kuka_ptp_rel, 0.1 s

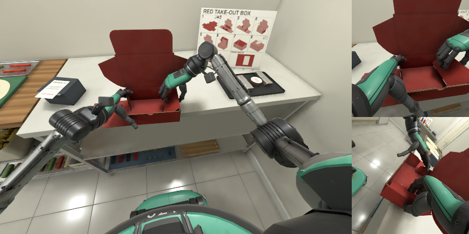R joints 48 26 -29 94 75 -92 -48, 500 -82 59, 1 5 -100, 4 100 5, 38, tips 17 21 124, 21 73 125, 4 77 125, -13 79 121, -27 80 109. L joints 17 45 -27 131 26 -54 69, 475 80 56, 20 -59 -78, -98 -11 -17, 96, tips 15 33 110, 21 -126 110, 5 -128 112, -15 -129 107, -30 -122 87. Torso joints 245. Base. Head -11 46. Camera 131 -16 429, 59 -13 -79, -18 -98 2

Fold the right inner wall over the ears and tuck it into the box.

R: GRIP(21.3)
R: SET_thumb({thumb_x -1.4, thumb_y -2.9, thumb_z 1.1})
R: SET_ring({ring_x 0.0, ring_y -4.2, ring_z 0.0})
R: SET_little({little_x 0.0, little_y -5.1, little_z 0.0})
L: PTP_REL {A1 0.03, A2 -0.05, A3 -0.04, A4 0.01, A5 -0.06, A6 -0.07, A7 0.01}
